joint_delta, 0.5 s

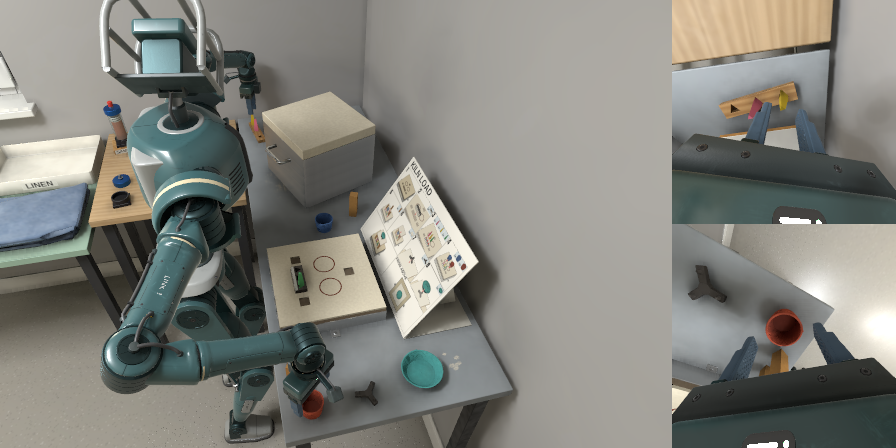R joints 93 114 -117 122 -105 70 -120, 225 -484 75, 1 0 -100, -76 -66 -1, 78. L joints 89 95 -117 47 110 -70 -71, 200 773 86, 0 0 -100, 33 94 0, 35. Torso joints 476. Base. Camera 176 -957 1038, 16 71 -69, 98 -21 0

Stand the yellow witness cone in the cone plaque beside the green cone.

L400419378425725599425500 B500500500
